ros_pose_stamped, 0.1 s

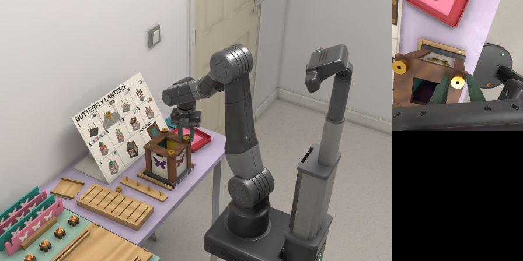R 420 -165 163, 0 0 -100, -94 -34 0, 33. Base. Camera -444 1200 1378, 42 -69 -59, -85 -52 1
pose: {position: {x: 0.4202, y: -0.1647, z: 0.1629}, orientation: {x: 0.819, y: -0.574, z: 0.002, w: 0.001}}
gripper: {position: 0.0335}
base: {forward: 0.0000, left: 0.0000, turn_left: 0.000}

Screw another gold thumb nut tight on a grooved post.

pose: {position: {x: 0.4194, y: -0.1647, z: 0.1624}, orientation: {x: 0.937, y: -0.351, z: 0.002, w: 0.001}}
base: {forward: -0.0001, left: -0.0001, turn_left: 0.000}
